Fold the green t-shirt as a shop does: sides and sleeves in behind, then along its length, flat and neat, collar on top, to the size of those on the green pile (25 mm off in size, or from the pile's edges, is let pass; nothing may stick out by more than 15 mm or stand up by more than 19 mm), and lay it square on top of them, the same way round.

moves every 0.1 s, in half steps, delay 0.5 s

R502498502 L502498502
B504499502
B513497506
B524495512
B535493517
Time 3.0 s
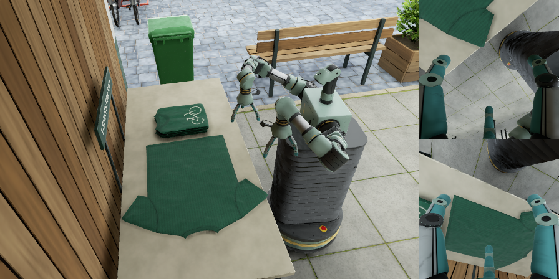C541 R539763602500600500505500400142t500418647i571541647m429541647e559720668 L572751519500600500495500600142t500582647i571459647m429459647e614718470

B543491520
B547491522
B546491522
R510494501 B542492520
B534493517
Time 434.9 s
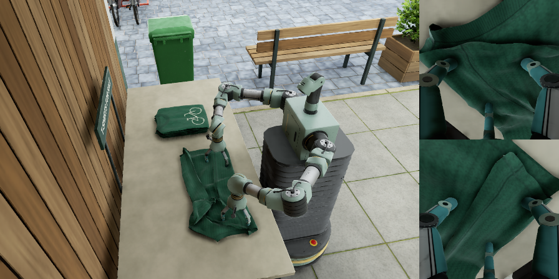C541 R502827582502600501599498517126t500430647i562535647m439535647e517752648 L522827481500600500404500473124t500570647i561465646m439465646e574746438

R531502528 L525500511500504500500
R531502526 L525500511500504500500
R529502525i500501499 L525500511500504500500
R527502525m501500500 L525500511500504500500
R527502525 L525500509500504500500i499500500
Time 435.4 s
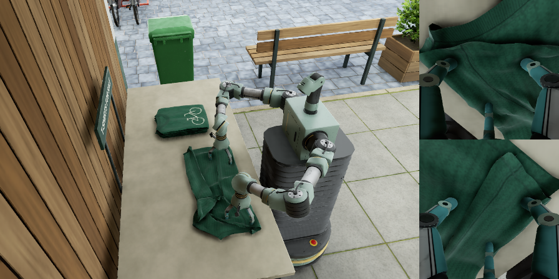C541 R507827586502600501598498518124t500430647i561535647m440535647e519752653 L527827482500600500403500476124t500570646i561464647m439465646e577746437

R528502523 L523500509500504500500m500499500
R526502523 L523500509500504500500
R526502521 L521500508500504500500i499499499
R524502521i500502501 L521500508500504500500
R522502519t500501500 L519500508
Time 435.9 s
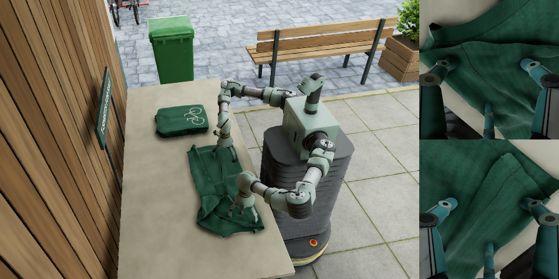C541 R512827591502600501598498518124t500430647i560535646m440535647e521752658 L532827484500600500402500479124t500570646i561465647m440465647e578747436

R520502518 L517498508500504500500
R518502516 L515498506m500500499
R516502516 L513498506
hold
Ri500501500m501501501 L508500503t500500501m500499500
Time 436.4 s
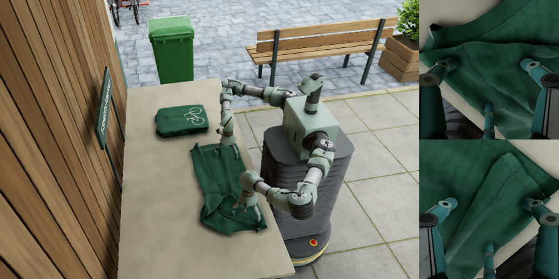C541 R517827594502600501598498518124t500430647i561535646m439535646e522753662 L536827486500600500402500481124t500570646i560465646m439465647e580747435

Ri500501500 Li500499501
Ri500500499
Ri500500499
Ri501500500m501500500
Ri500500501 Lt500499500i501500500
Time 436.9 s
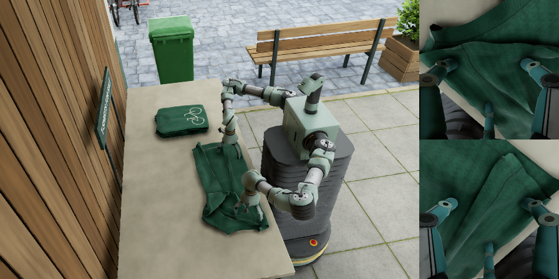C541 R519827597502600501598498518124t500430647i561536647m439535646e524753665 L538827487500600500401500483124t500570646i560465646m439465646e581747434

R504498502i500500501 L502496500
R504490502500498502500 L502488502500502500500m501500501
R504482502 L502478502
R502474502498496502500 L500472502500504500500
R500470502498496502500 L500468500500504500500
R500468502500496502500 L500468500500504500500
R500470502500494502500t500501500i499499500m501499500 L500470500500506500500i499500500
